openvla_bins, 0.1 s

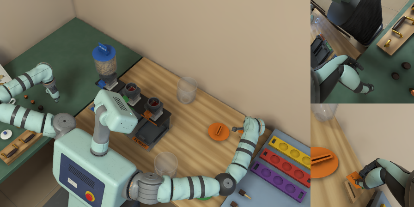R 440 126 1636, 0 59 81, 27 -78 57, 0, tips 13 33 104, 18 45 105, 3 45 105. L -534 -34 1716, -40 21 89, -66 -74 -12, 31, tips 13 -9 104, 12 -69 105, 5 -37 62. Base. Camera 1478, -1 -60 -80

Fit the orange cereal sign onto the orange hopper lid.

122 124 127 129 115 111 0 128 128 128 128 128 128 128 128 128 128 128 128 128 128 128 99 128 128 128 128 128 128 128 128 128 128 128 128
